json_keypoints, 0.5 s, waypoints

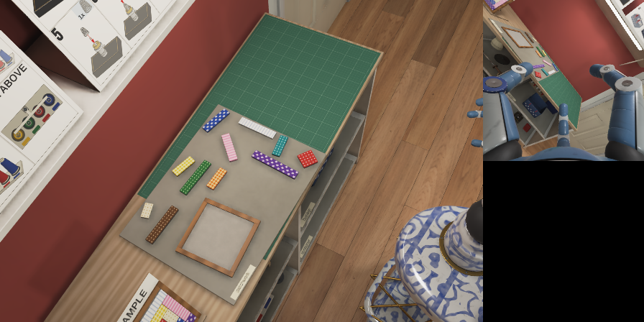R 209 -203 330, 88 48 -7, 48 -83 30, 96, tips 0 -60 147, 46 27 147, -46 27 147. Base. Camera 149 674 1447, 37 -34 -86, -79 -61 -9
{"arm": {"points": [103.8, -260.7, 338.3, 181.3, -155.4, 312.8, 236.4, -251.2, 347.0], "thumb": [0.0, -60.3, 146.7], "index": [46.4, 26.8, 146.8], "middle": [-46.4, 26.8, 146.8]}, "base": [0.0, 0.0, 0.000]}

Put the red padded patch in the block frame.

{"arm": {"points": [103.8, -260.7, 338.0, 186.9, -165.1, 316.0, 230.8, -241.4, 343.3], "thumb": [0.0, -45.9, 146.7], "index": [37.5, 21.7, 146.8], "middle": [-37.5, 21.7, 146.8]}, "base": [23.9, 3.3, 0.019]}
